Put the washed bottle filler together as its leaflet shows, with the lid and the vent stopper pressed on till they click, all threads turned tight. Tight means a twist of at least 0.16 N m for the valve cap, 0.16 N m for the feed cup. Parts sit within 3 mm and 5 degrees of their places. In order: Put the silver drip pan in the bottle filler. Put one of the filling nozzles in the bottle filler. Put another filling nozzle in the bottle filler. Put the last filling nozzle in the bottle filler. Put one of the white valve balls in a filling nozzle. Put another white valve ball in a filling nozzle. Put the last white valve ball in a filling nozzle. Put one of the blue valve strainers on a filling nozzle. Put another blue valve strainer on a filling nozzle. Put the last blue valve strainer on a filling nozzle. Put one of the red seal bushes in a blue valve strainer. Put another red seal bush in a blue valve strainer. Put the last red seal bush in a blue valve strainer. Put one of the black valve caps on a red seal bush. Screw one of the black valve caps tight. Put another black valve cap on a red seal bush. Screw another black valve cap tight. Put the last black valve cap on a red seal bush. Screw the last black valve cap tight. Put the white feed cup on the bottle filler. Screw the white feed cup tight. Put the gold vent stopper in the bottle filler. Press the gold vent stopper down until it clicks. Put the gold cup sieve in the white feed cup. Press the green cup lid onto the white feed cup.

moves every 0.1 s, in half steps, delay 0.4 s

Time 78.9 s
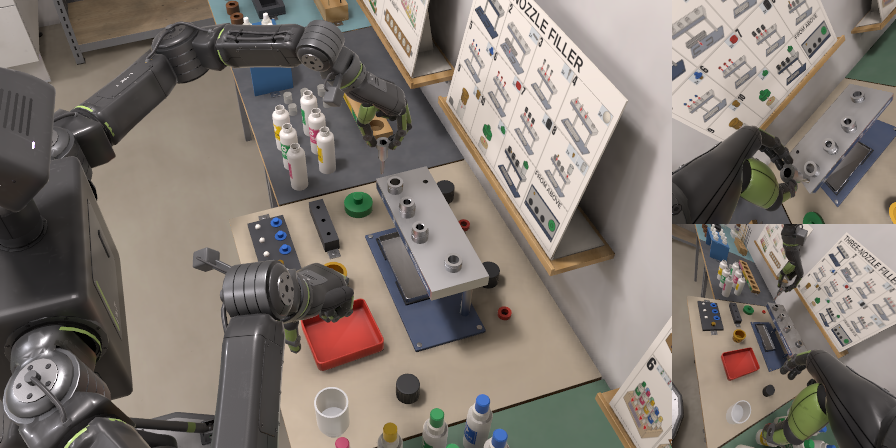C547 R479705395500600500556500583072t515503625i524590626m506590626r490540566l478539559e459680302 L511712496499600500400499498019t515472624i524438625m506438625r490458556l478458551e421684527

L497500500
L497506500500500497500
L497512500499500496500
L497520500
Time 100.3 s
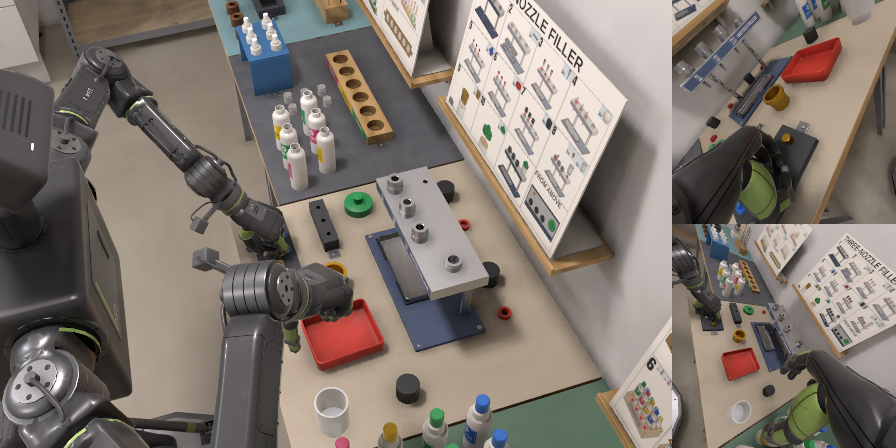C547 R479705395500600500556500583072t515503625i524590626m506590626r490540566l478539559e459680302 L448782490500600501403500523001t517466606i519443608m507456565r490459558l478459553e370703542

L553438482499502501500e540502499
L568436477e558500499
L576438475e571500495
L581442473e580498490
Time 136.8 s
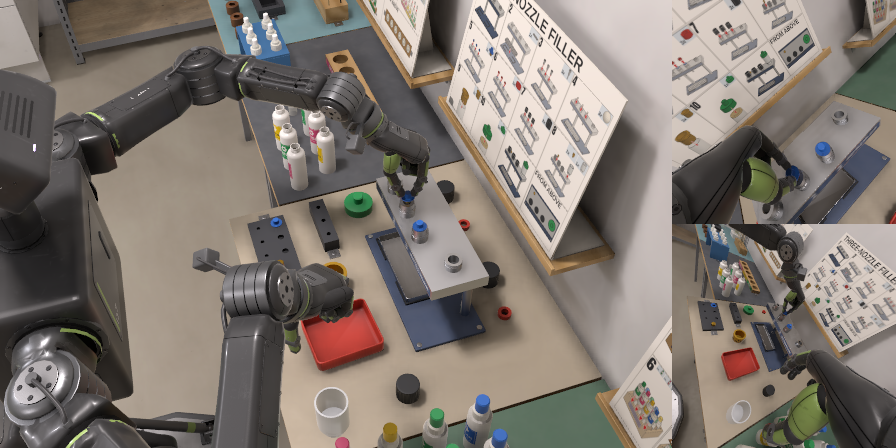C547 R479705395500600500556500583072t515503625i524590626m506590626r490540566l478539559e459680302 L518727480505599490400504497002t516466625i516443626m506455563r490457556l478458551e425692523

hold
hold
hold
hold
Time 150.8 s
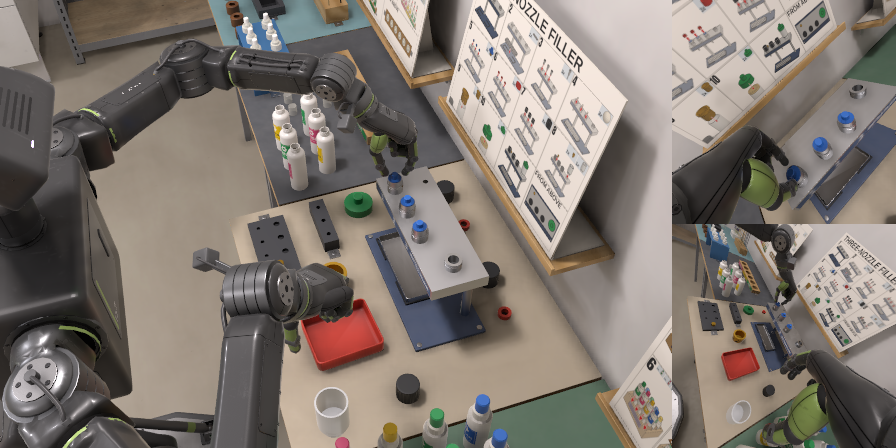C547 R479705395500600500556500583072t515503625i524590626m506590626r490540566l478539559e459679302 L513729495501600492400500498011t515472624i516434626m506457569r490459561l478461556e418692529

L417452515503504500500m500500502r500501501
L391454519503506500500r500501501e417482542
L380456522504506502500e407478540
L377460521504506502500
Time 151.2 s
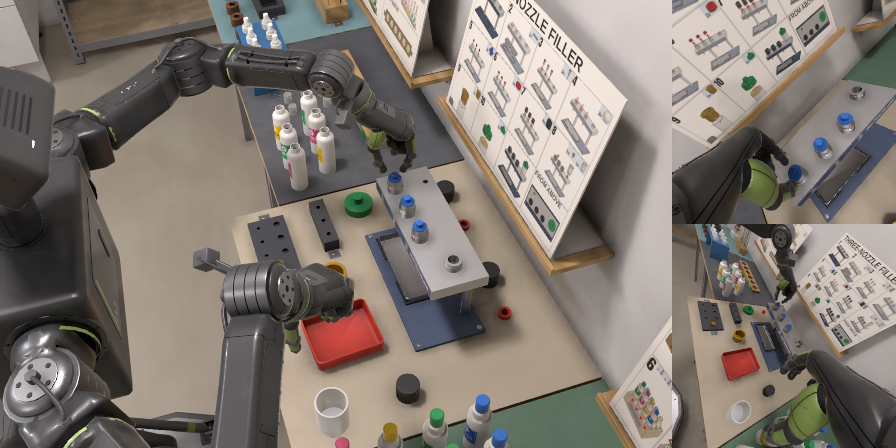C547 R479705395500600500556500583072t515503625i524590626m506590626r490540566l478539559e459679302 L511724496501600492400501498011t515472624i516434626m506457573r490459565l479461559e415690531

L378460520504506502500
L381460520504506502500
L380462522504506502500
L390466518504506502500
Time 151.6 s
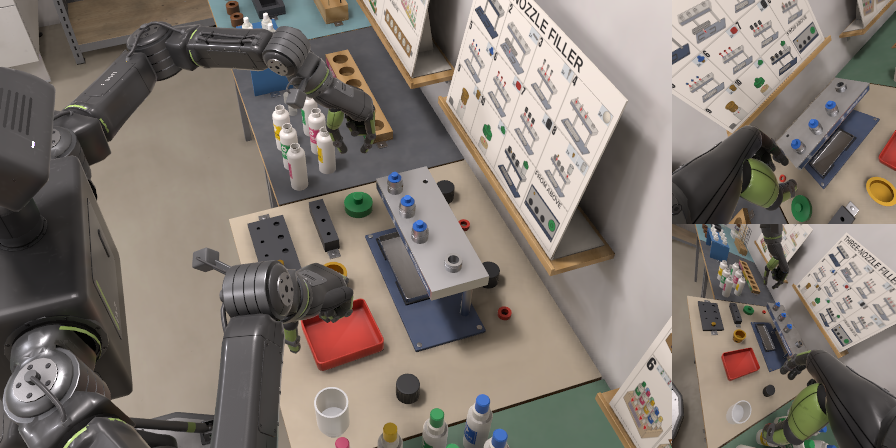C547 R479705395500600500556500583072t515503625i524590626m506590626r490540566l478539559e459680302 L488715500501600495400501501011t515472624i516434626m506457574r490460566l479461560e395686540

L410472513
L443482508503502503500
L474490504
L494496500500502503500
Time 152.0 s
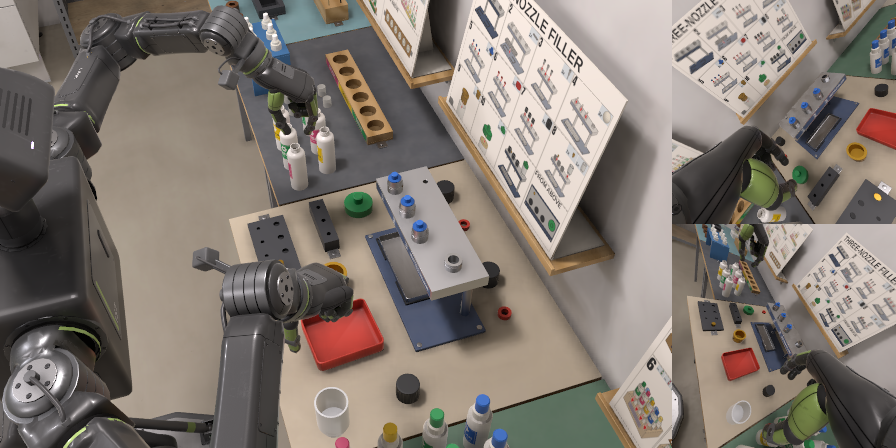C547 R479705395500600500556500583072t515503625i524590626m506590626r490540566l478539559e459680302 L463707505501600499400501505011t515472624i516434626m506457574r490460566l479461560e373686543

hold
hold
hold
B501500500
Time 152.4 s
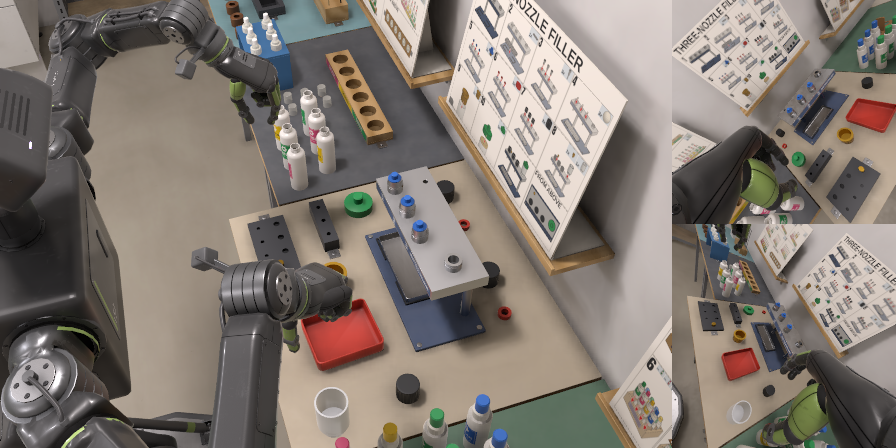C547 R479705395500600500556500583072t515503625i524590626m506590626r490540566l478539559e459680302 L452704507500600500400500507011t515472624i516434626m506457574r490460566l479461560e366686542

B507503500
B519509500
B532516500
B543521500
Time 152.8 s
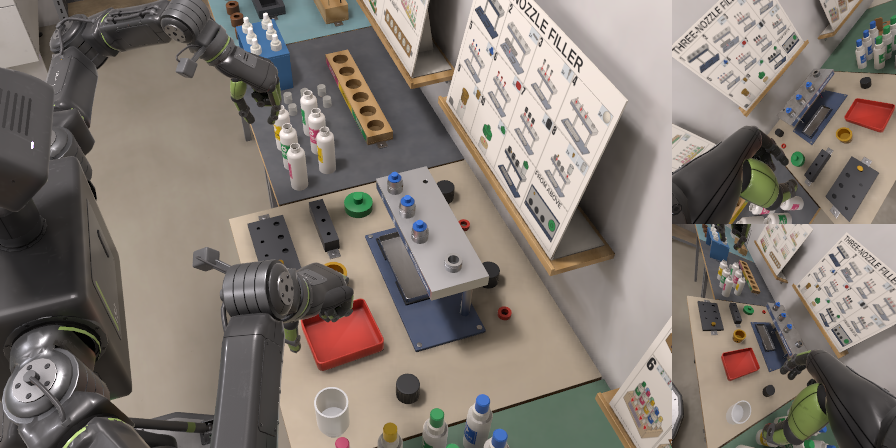C547 R479705395500600500556500583072t515503625i524590626m506590626r490540566l478539559e459680302 L452704507500600500400500507011t515472624i516434626m506457574r490460566l479461560e367686542

B550525500
B552526500
B550525500
B545522500
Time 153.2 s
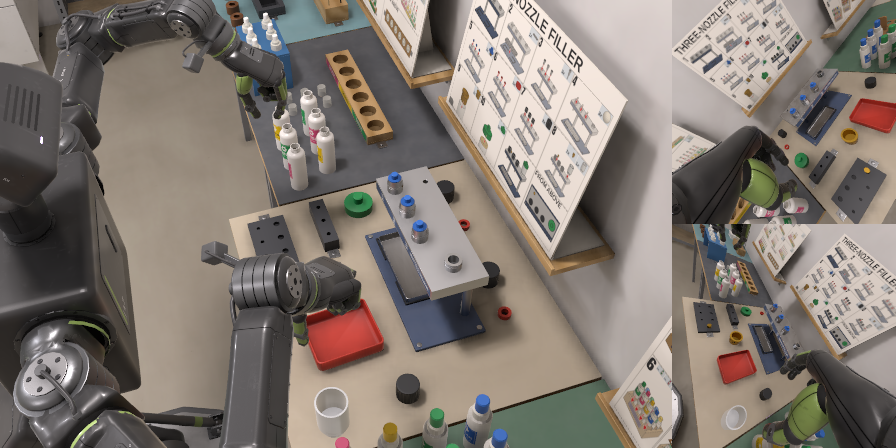C547 R486705401501600500556499583072t515503625i524590626m506590626r490540566l478539559e470680312 L459704513500600501400500507011t515472624i516434626m506457574r490460566l479461560e377686551

B536517500
B525512500
B511505500
hold
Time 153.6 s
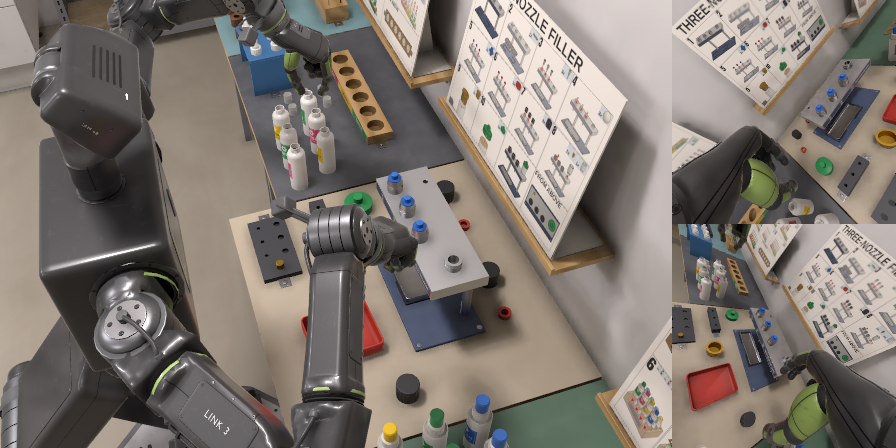C547 R506705419500600499556501583072t515503625i524590626m506590626r490540566l478539559e487680328 L479705531499600500400499507011t515472624i516434626m506457574r490460566l479461560e394686568

hold
hold
hold
hold
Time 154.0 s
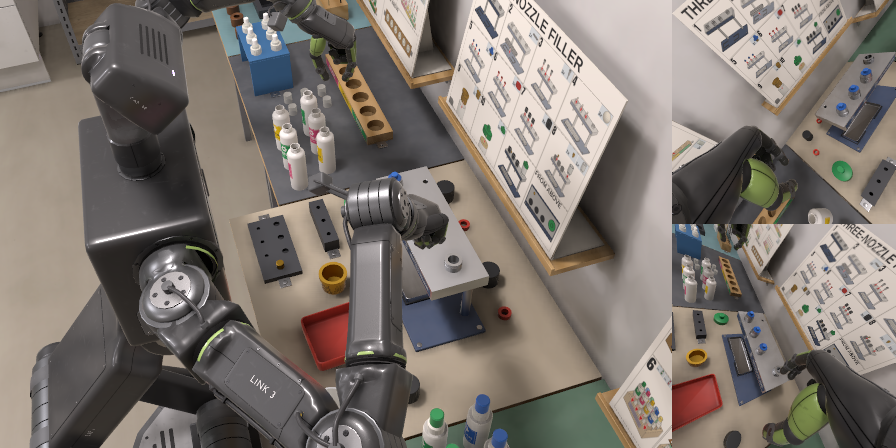C547 R513705426500600499556501583072t515503625i524590626m506590626r490540566l478539559e492680332 L487705538499600500400499507011t515472624i516434626m506457574r490460566l479461560e400686572

hold
hold
hold
L510522496500502500500t500505500i499496500
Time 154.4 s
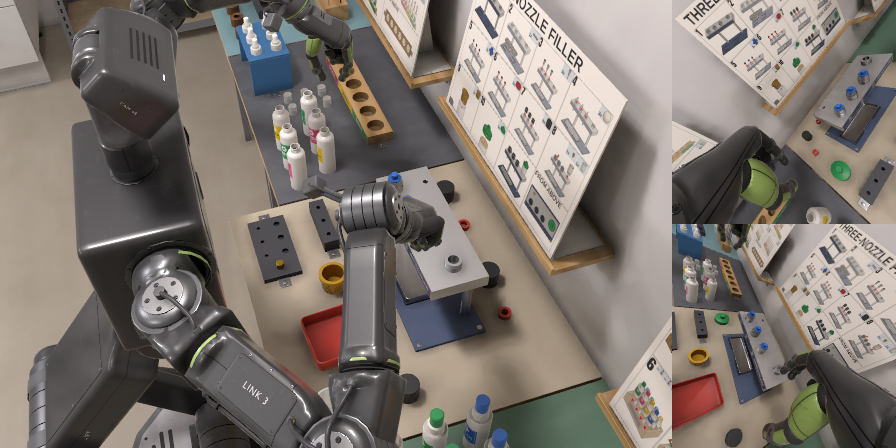C547 R512705425500600500556500583072t515503625i524590626m506590626r490540566l478539559e492680332 L486704537500600500400500507011t515472624i516434626m506457574r490460566l479461560e400686572

L529550496500504500500t500508500i499493500
L544576495500506500500
L554592495500508500500
L557600492501508499500
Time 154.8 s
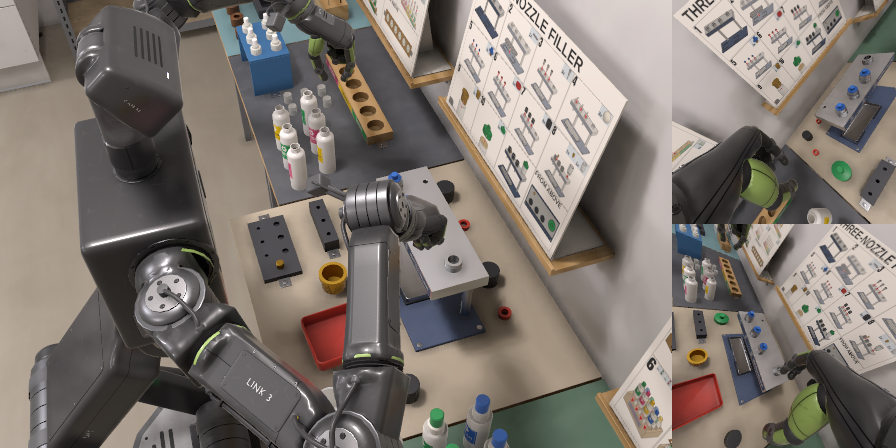C547 R512705425500600500556500583072t515503625i524590626m506590626r490540566l478539559e492680332 L487706537500600500400500508013t515473624i515434626m506457574r490460566l479461560e400686572

L557602492500508497500
L556602493500508497500
L556602493500508497500
L556604493501506499500e554532492
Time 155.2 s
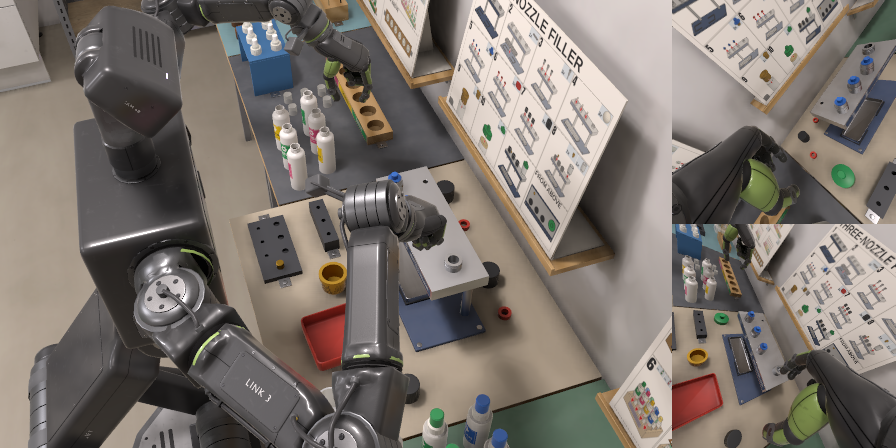C547 R513705425500600500556500583072t515503625i524590626m506590626r490540566l478539559e492680332 L496722536499600500401499512022t515479624i515428626m506457574r490460566l479461560e407690573

L556602493501506499500e559530488
L554602495500508497500
L548600494500508497500
L534586496
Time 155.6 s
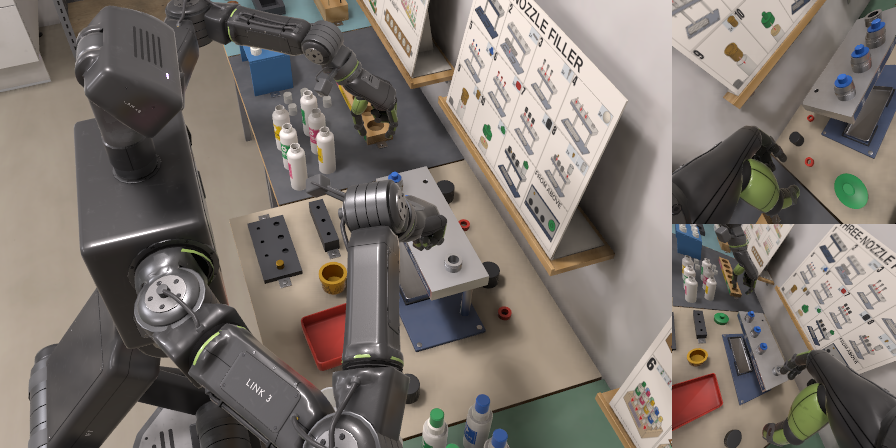C547 R513705425500600500556500583072t515503625i524590626m506590626r490540566l478539559e492680332 L510748534499600500402499519022t515479624i515427626m506457574r490460566l479461560e418697571

L517562498
L507534499
L501510499
hold
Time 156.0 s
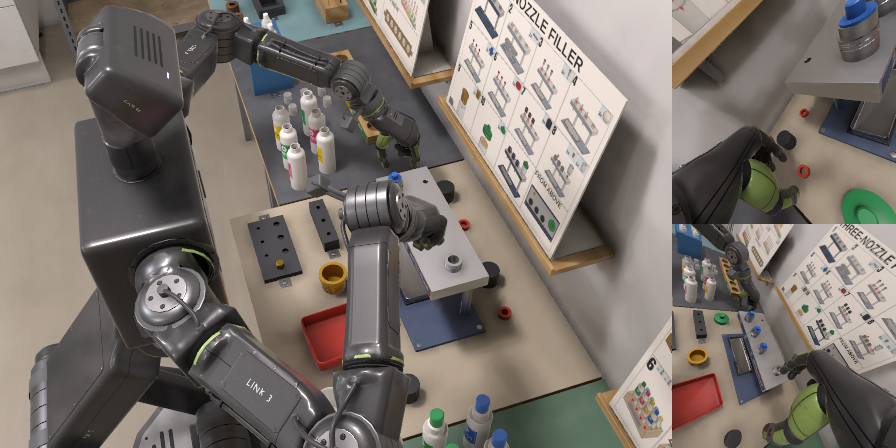C547 R513705425500600500556500583072t515503625i524590626m506590626r490540566l478539559e492680332 L521769533499600500403499524022t515479624i515427626m506457574r490460566l479461560e428705568

hold
L501510501
L503522500
L501528499
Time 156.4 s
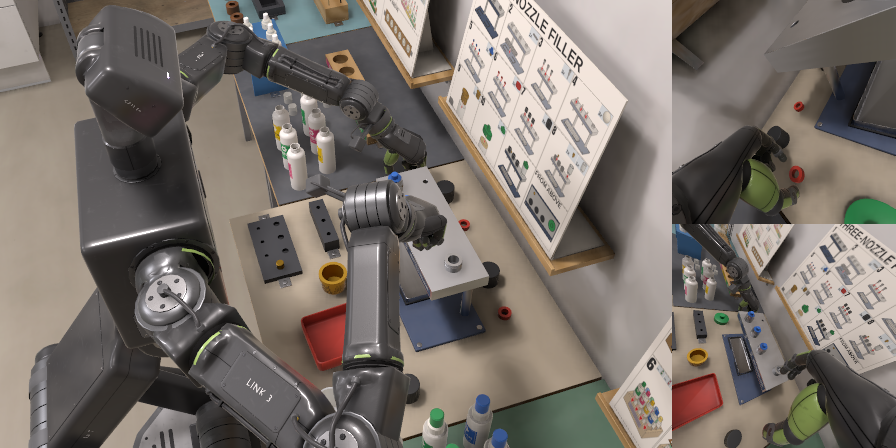C547 R513705425500600500556500583072t515503625i524590626m506590626r490540566l478539559e492680332 L522774533500600500403500523022t515479624i515427626m506457574r490460566l479461560e430707567

L501526499
L499516501
hold
hold
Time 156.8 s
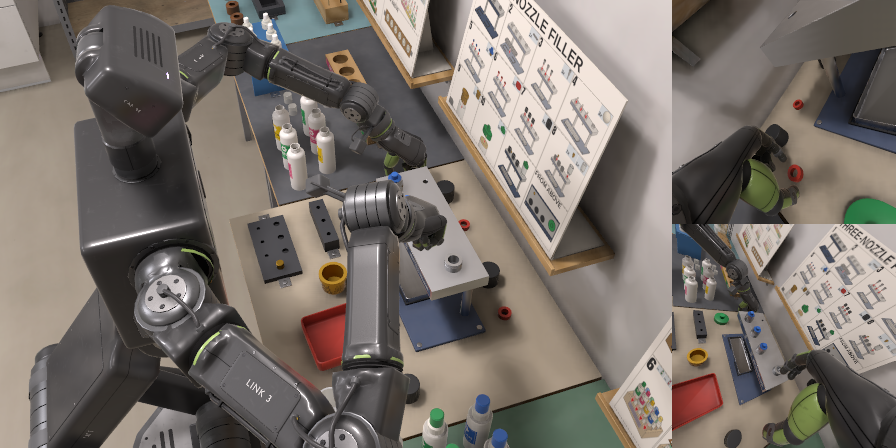C547 R513705425500600500556500583072t515503625i524590626m506590626r490540566l478539559e492680332 L523777533500600500403500523022t515479624i515427626m506457574r490460566l479461560e431709566

Lt500494500i500507500
L499498499
Li500507499
Lt500496500i501507499
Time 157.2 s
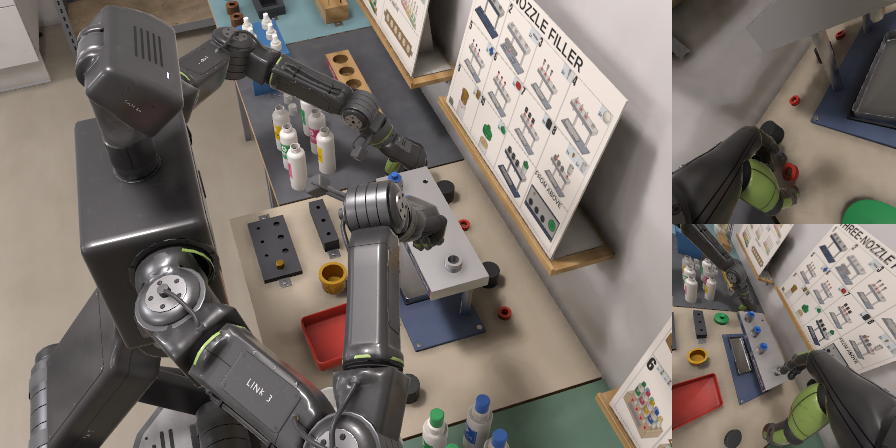C547 R513705425500600500556500583072t515503625i524590626m506590626r490540566l478539559e492680332 L523780534500600500403500523022t515479624i515428626m506457574r490460566l479461560e431710566

Lt500496500i501506500
Lt501500500i500501500
Lt500496499i500503499m500500499r500500499l500500499
Lt501491497i501508497m500500497r500500497l501500497
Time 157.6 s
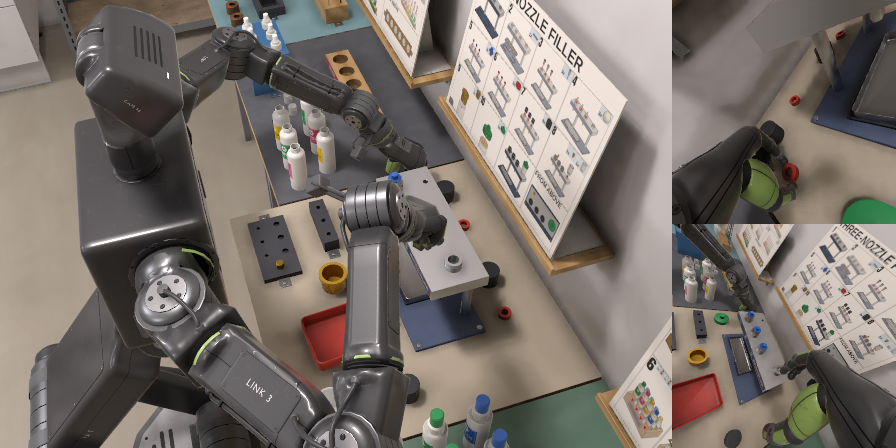C547 R513705425500600500556500583072t515503625i524590626m506590626r490540566l478539559e492680332 L523780533500600500403500523012t515473624i515436625m506457574r490460566l479461560e431710566

Lt501488497i502510497
Lm500500497r500500497l501499497
Li501510497m500500497r500500497l501499497
Lm500500497r500500497
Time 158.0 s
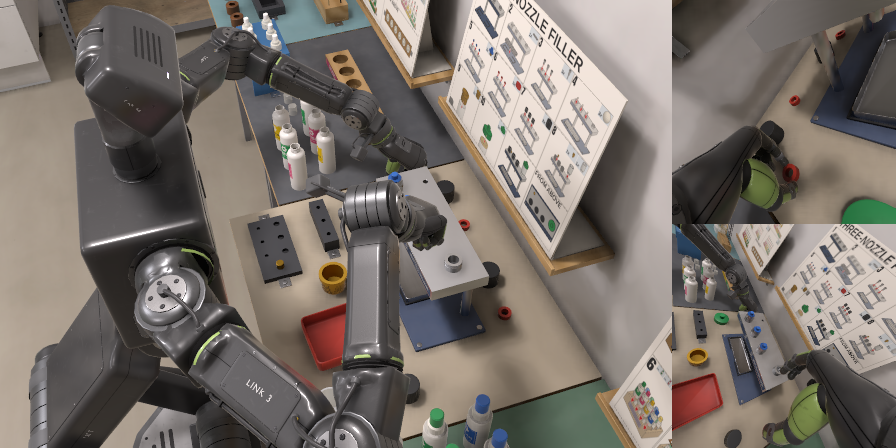C547 R513705425500600500556500583072t515503625i524590626m506590626r490540566l478539559e492680332 L523780533500600500403500523011t515473624i515437625m506456573r490460565l479461559e431710566

Lm500500497r500500497l500500498
hold
Lm500500497r500499497l500500498
L499494499
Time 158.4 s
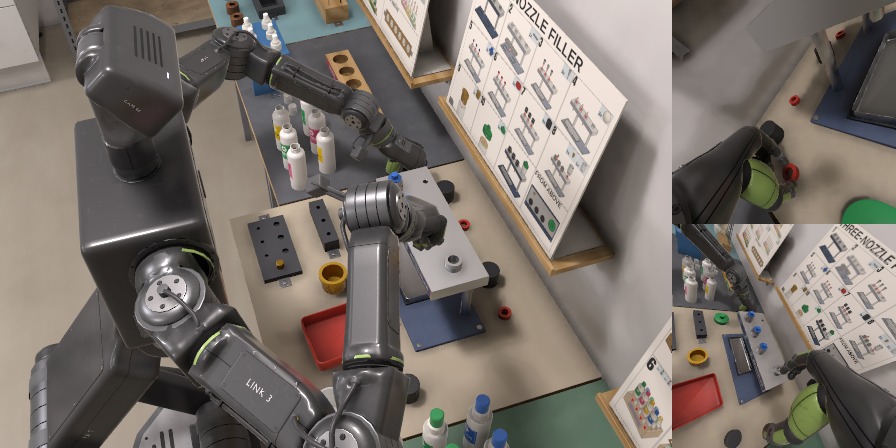C547 R513705425500600500556500583072t515503625i524590626m506590626r490540566l478539559e492680332 L523780533500600500403500523010t515472624i515437625m506456569r491460561l480460555e431710566

L497478497m500500497l500499498
L496456496m500500497r499499499
L487426482500502500500
L476404468501504499500e484460515
L463394455m500499499r500499499l500499499e476458516
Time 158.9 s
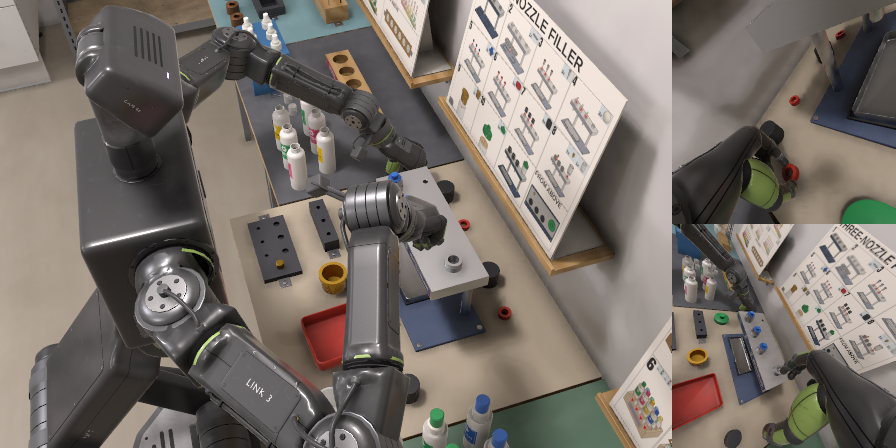C547 R513705425500600500556500583072t515503625i524590626m506590626r490540566l478539559e492680332 L523780533500600500403500523010t515472624i515437625m507456566r491459557l479460552e431709566

L452394449501502499500e477460513
L446398446501500499500
L448400445501498499500
L462398440500496500500
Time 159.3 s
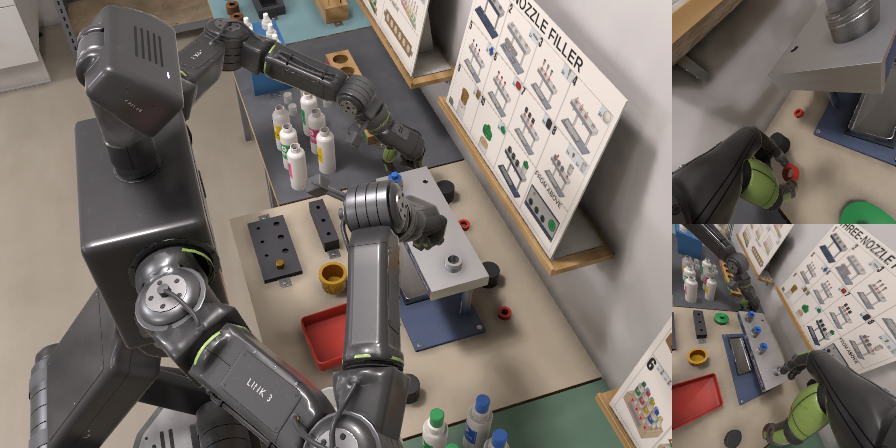C547 R513705425500600500556500583072t515503625i524590626m506590626r490540566l478539559e492680332 L519763529501600501403501525010t515472624i515437625m507456563r490458557l479459551e427702569

L484398434499496501500
L507410424497498503500
L523426418497500505500
L528458427e584474468
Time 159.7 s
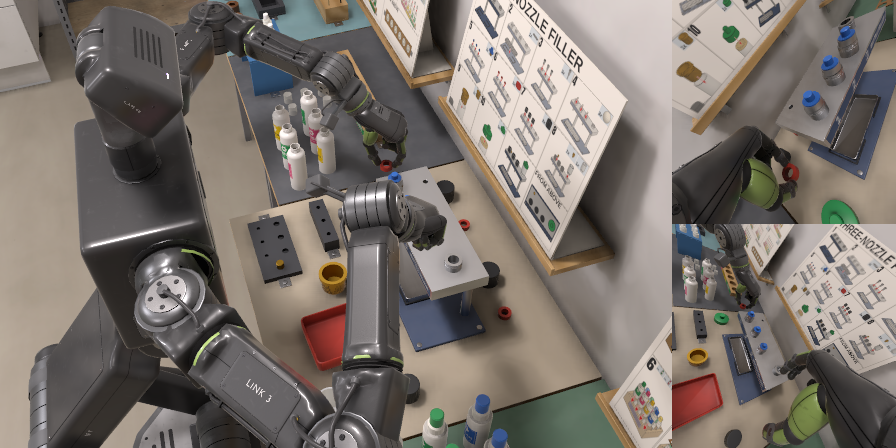C547 R513705425500600500556500583072t515503625i524590626m506590626r490540566l478539559e492680332 L509741517503600502403503524011t515472624i515437625m507455562r490458556l478458551e424695570

L525486440498502504500
L513500467499502501500
hold
hold
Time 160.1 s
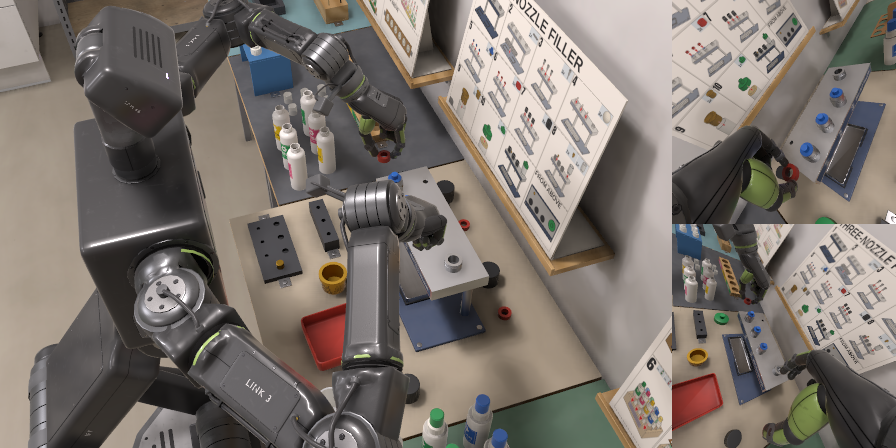C547 R513705425500600500556500583072t515503625i524590626m506590626r490540566l478539559e492680332 L512724499501600501403500523011t515472624i515437625m507455562r490458556l478458551e441690565

hold
hold
hold
hold
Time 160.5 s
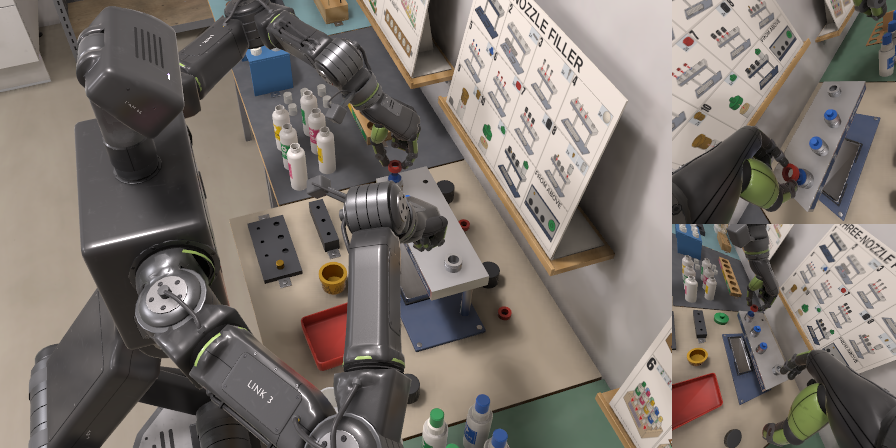C547 R513705425500600500556500583072t515503625i524590626m506590626r490540566l478539559e492680332 L514724495500600500403500524011t515472624i515437625m507455562r490458556l478458551e445689563

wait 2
L499504501496500501500
L500508503491500502500
L499510501493500501500
L499510501497500500500
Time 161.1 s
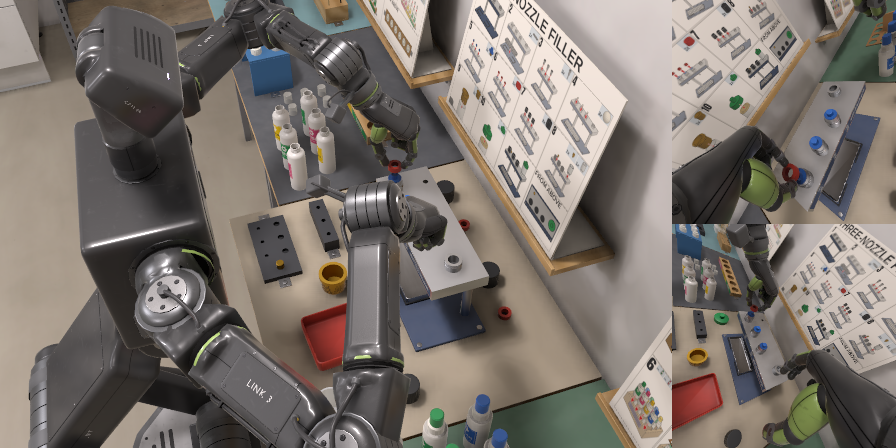C547 R513705425500600500556500583072t515503625i524590626m506590626r490540566l478539559e492680332 L513724495500600500403500524011t515472624i515437625m507455562r490458556l478458551e445689563

L497512500
L497514500
L497512500
L499508501
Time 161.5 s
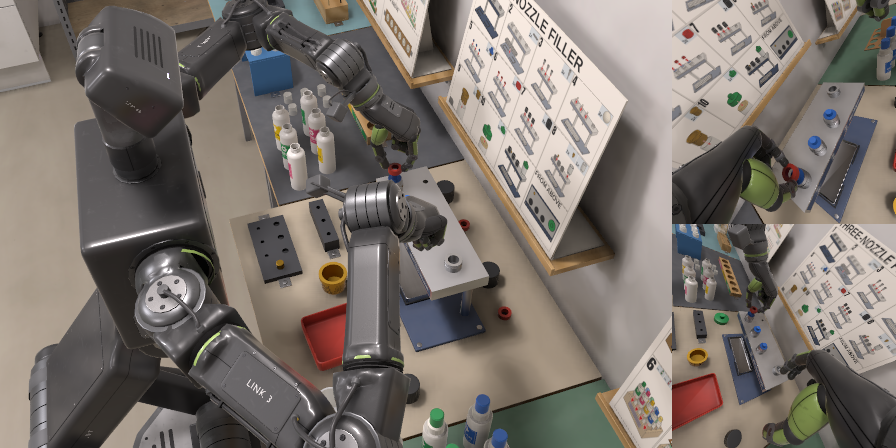C547 R513705425500600500556500583072t515503625i524590626m506590626r490540566l478539559e492680332 L514726495499600496403500524011t515472624i515437625m507455562r490458556l478458551e444691563

L497504500
hold
hold
hold
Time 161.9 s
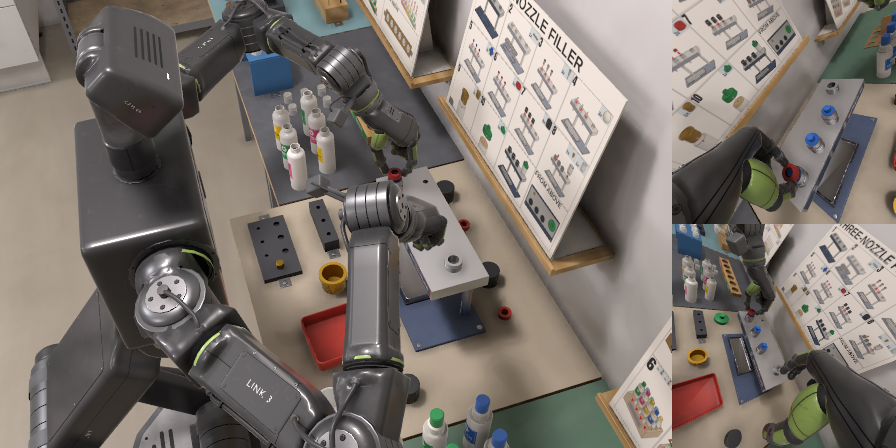C547 R513705425500600500556500583072t515503625i524590626m506590626r490540566l478539559e492680332 L514729495499600496403500524011t515472624i515437625m507455562r490458556l478458551e443693564

Lt501494499i501505499
L500496500t499500500i500501500
Lt500502500i500498500
Lt500504500i500496500
L497498500t500505500i500493500m500500502r500501502l500501501
Lm500501507r500503503l501502505
Lt500501500m500502508r500501506l500501504
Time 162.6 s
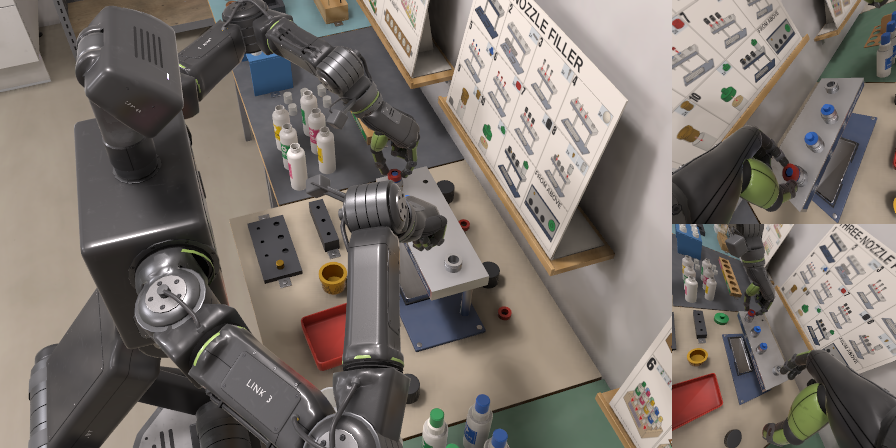C547 R513705425500600500556500583072t515503625i524590626m506590626r490540566l478539559e492680332 L514729495499600496403500524013t515473624i515436625m507455562r490458556l478458551e443693564

Lm500501507r500501504l501502504
Lm499500505r500500503l500501504
L497496500r500500502l501501504
L500488506497498500500t500502500i500499500r500500502
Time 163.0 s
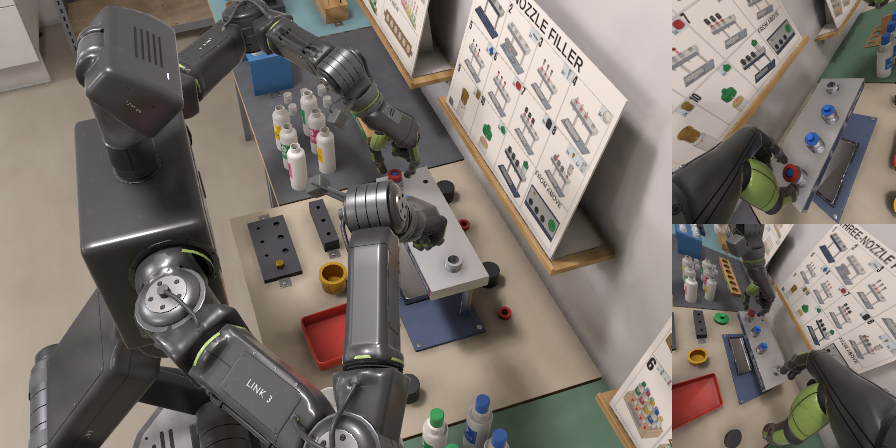C547 R513705425500600500556500583072t515503625i524590626m506590626r490540566l478539559e492680332 L514729495499600496403500524020t515478624i515429625m507456567r490460559l479460554e443693564

L501476516494496500500i500499500r500500502
L502484538490490501500m500500501r500500502
L506506567483482502500r500500502
L511532584476476500500
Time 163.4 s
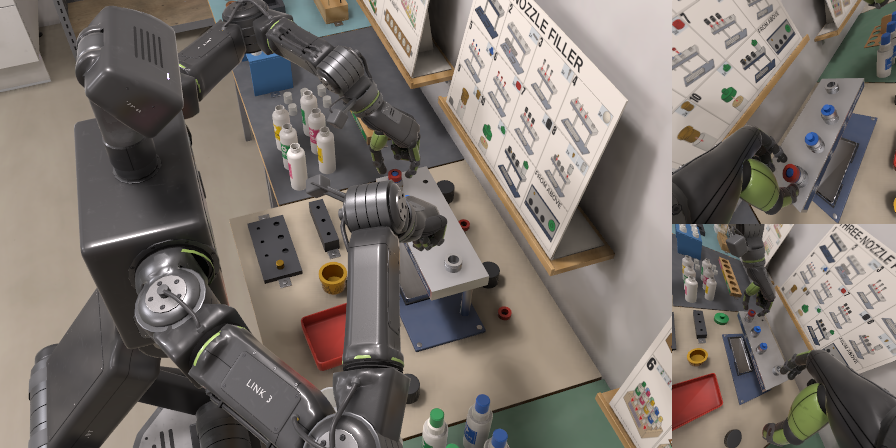C547 R513705425500600500556500583072t515503625i524590626m506590626r490540566l478539559e492680332 L514729495499600496403500524020t515477624i515428625m506457573r490460563l479461558e443693564

L513552593473476500500
L525566579473480500500
L542578553475486499500
L557584522479494500500
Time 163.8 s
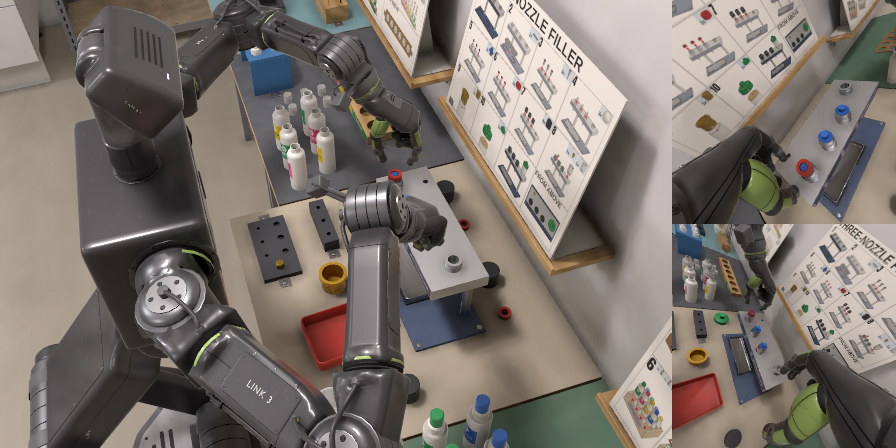C547 R513705425500600500556500583072t515503625i524590626m506590626r490540566l478539559e492680332 L515728505499599485401501514022t515479624i515427626m506457574r490460565l479461559e433695568

L568584495483500502500e549538477
L573580480486504499500
L575576473487504501500
L573574467489504502500
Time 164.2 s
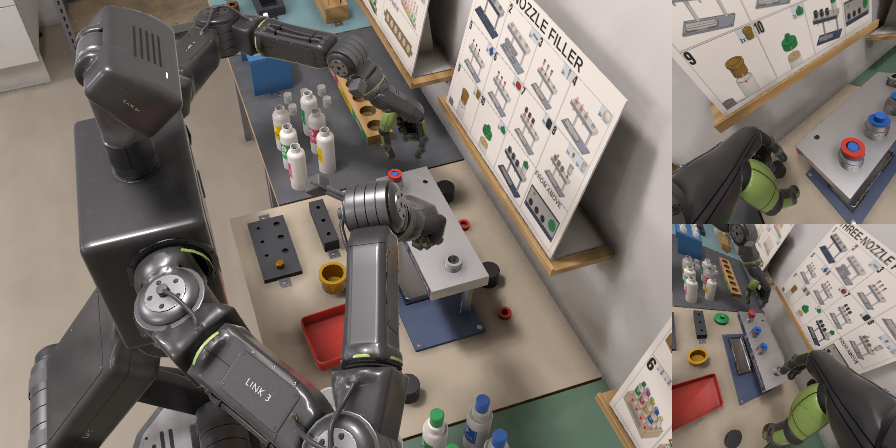C547 R513705425500600500556500583072t515503625i524590626m506590626r490540566l478539559e492680332 L523744519502594466400502501022t515479624i515427626m506457574r490460566l479461559e429703568

L571572466490506501500
L561564467492504500500
L545550473494502500500
L529530482497502500500
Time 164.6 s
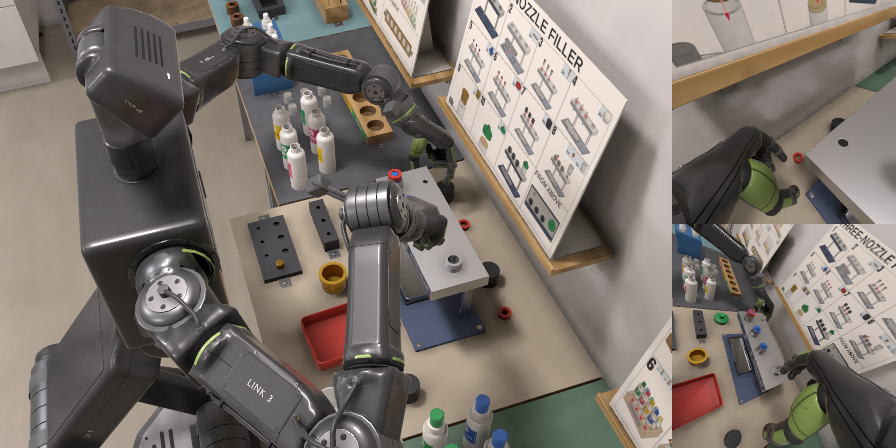C547 R513705425500600500556500583072t515503625i524590626m506590626r490540566l478539559e492680332 L539761515499590456400500503022t515479624i515427626m506457574r490460566l479461559e444712559

hold
hold
hold
hold
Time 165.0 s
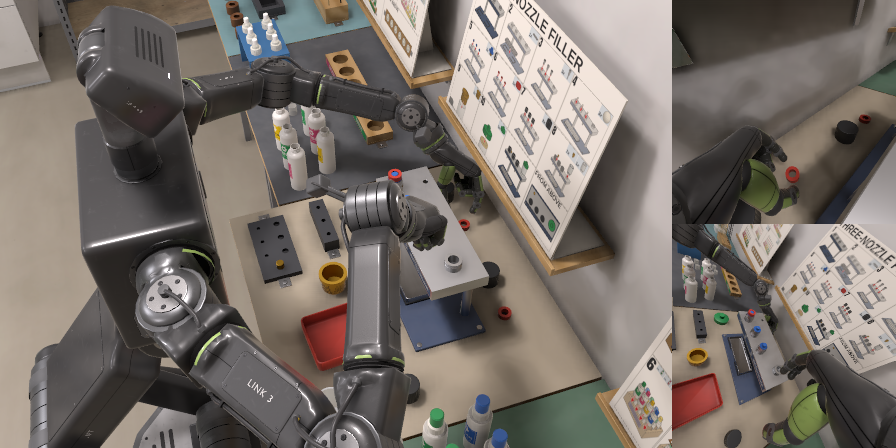C547 R513705425500600500556500583072t515503625i524590626m506590626r490540566l478539559e492680332 L551774509496587450400499506022t515479624i515427626m506457574r490460566l479461559e455720548

L496510498
L495522497
L496528498499500499500
L499522499
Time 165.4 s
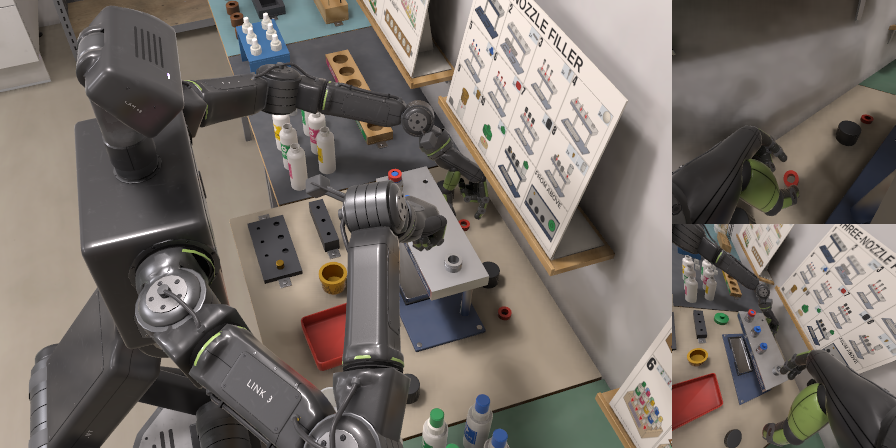C547 R513705425500600500556500583072t515503625i524590626m506590626r490540566l478539559e492680332 L551775509496587450400500506022t515479624i515427626m506457574r490460566l479461559e455720548

L497514500
L497502500
hold
Lt500496500i500505500
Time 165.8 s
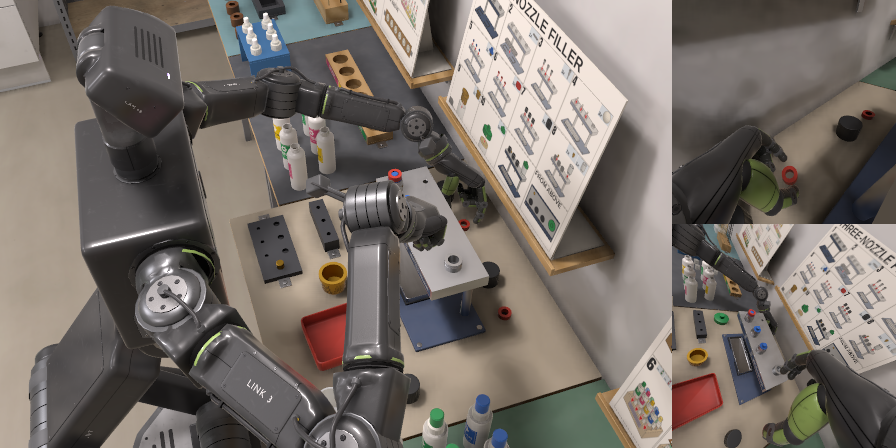C547 R513705425500600500556500583072t515503625i524590626m506590626r490540566l478539559e492680332 L551780508497587450400500506022t515479624i515427626m506457574r490460566l479461559e455724546

L497502500
Li500506500
Lt499496500i499506500
Li499506499
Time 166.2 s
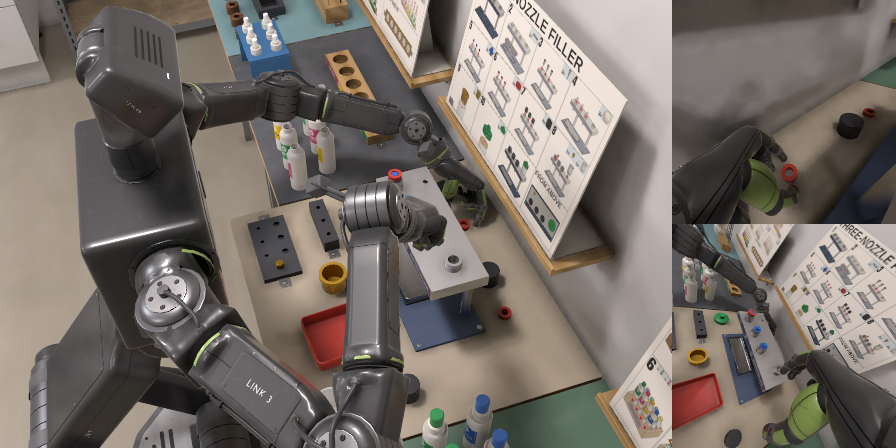C547 R513705425500600500556500583072t515503625i524590626m506590626r490540566l478539559e492680332 L551780509497586450400500506021t515479624i515428626m506457574r490460566l479461559e455724546

Lt499496500i500507499
Lt500496500i501506500
Lt499499500i500501500
Lt500495499i501505498m500499499r500500499
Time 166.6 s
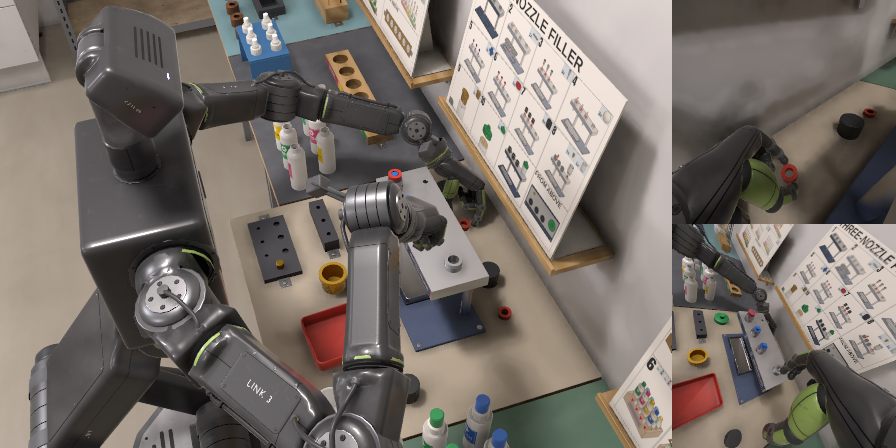C547 R513705425500600500556500583072t515503625i524590626m506590626r490540566l478539559e492680332 L551780508497586450400501506013t516474624i515435625m506457574r490460566l479461559e455724546

Lt500491498i501509497m500500497r500500497l500500498
Lt500489497i501511497l501500497
Lt500489497i501511497m500500497r500500497
Lt500488497m500500497r500500497l501499497
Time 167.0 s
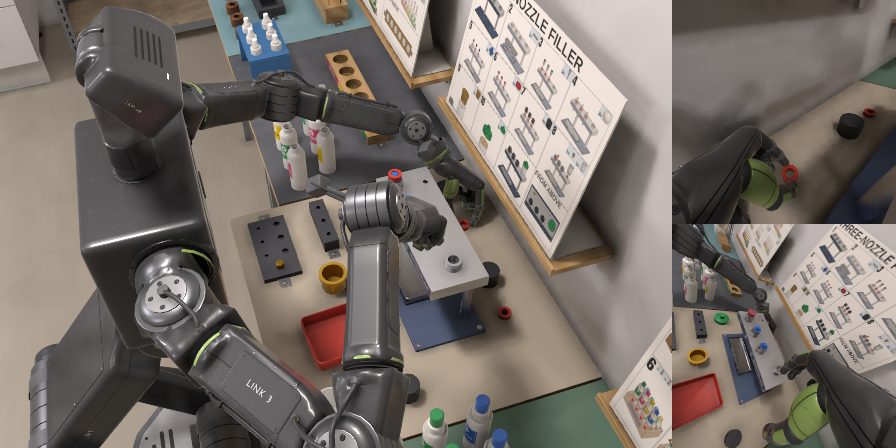C547 R513705425500600500556500583072t515503625i524590626m506590626r490540566l478539559e492680332 L551780509497586450400501506012t516473624i516436625m506457574r490460566l479461559e455724546

Lm500500497r500500497
Lm500500497r500500497l500500498
Lm500500497r500500497l500500498
hold
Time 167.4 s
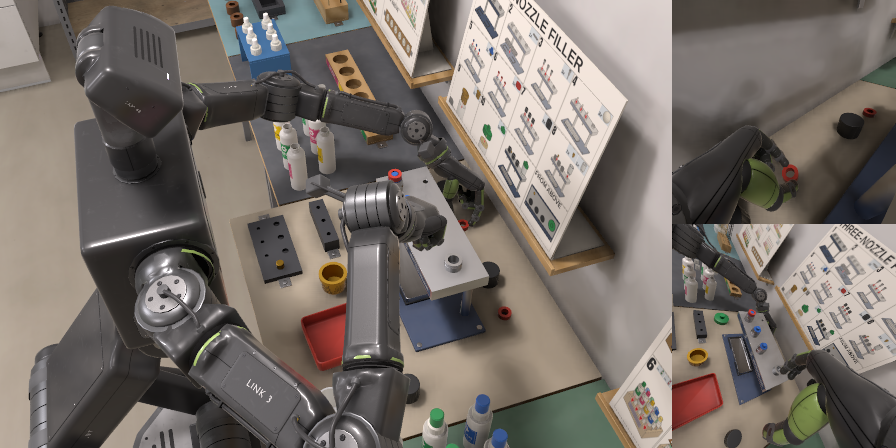C547 R513705425500600500556500583072t515503625i524590626m506590626r490540566l478539559e492680332 L551780509497586450400500506011t516472624i515438625m506456570r490460562l480461556e455724546

L497498500m500500497r500499498l500499498
L494482500
L490462504t499490498i501509498m500499497r499499499l500499499e493474522
L469434514501496499500t500494499i501505499r499499499
L446418524501494499500t500495499i501505499m500499500r499498500l500499500
